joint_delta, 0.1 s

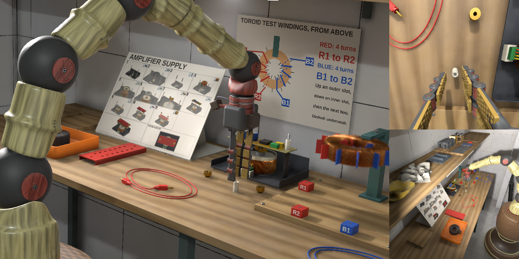R joints 7 17 26 78 0 59 79, 654 -80 57, 0 0 -100, 100 6 0, 32. Torso joints 30. Base. Camera -681 -995 585, 76 60 -25, 63 -77 6

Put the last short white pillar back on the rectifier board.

R501505503500501494499500 B500500500
